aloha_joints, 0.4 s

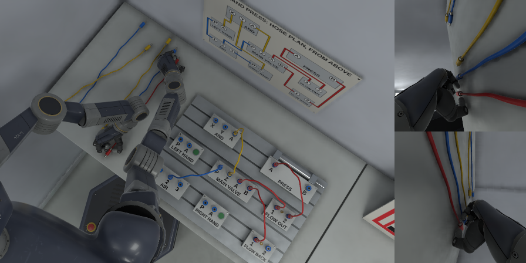R joints -17 37 41 28 47 -23 -148, 679 -121 -19, 67 -28 -69, 39 92 0, 13, tips 17 27 106, 17 67 108, 6 43 74, -10 40 66, -21 39 60. L joints -22 51 -107 25 99 -103 132, 271 40 -19, -72 -9 -69, 13 -99 0, 13, tips 17 -27 106, 17 -67 107, 6 -43 74, -10 -40 66, -22 -39 60. Torso joints 718. Base. Camera 172 -317 1237, 20 4 -98, 22 -98 0
[-0.384, 0.893, -1.875, 0.430, 1.735, -1.803, 2.302, 0.14, 0.017, -0.027, 0.106, 0.017, -0.067, 0.107, 0.006, -0.043, 0.074, -0.010, -0.040, 0.066, -0.022, -0.039, 0.060, -0.302, 0.646, 0.711, 0.481, 0.829, -0.393, -2.588, 0.14, 0.017, 0.027, 0.106, 0.017, 0.067, 0.108, 0.006, 0.043, 0.074, -0.010, 0.040, 0.066, -0.021, 0.039, 0.060, 0.718, 0.000, 0.000, 0.000]

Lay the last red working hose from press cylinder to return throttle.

[-0.385, 0.892, -1.875, 0.427, 1.735, -1.802, 2.300, 0.06, 0.018, -0.032, 0.107, 0.019, -0.060, 0.108, 0.006, -0.043, 0.074, -0.010, -0.040, 0.066, -0.021, -0.039, 0.060, -0.298, 0.648, 0.710, 0.472, 0.828, -0.392, -2.592, 0.06, 0.018, 0.032, 0.106, 0.018, 0.061, 0.108, 0.006, 0.044, 0.074, -0.010, 0.040, 0.066, -0.021, 0.039, 0.060, 0.718, 0.000, 0.000, 0.000]
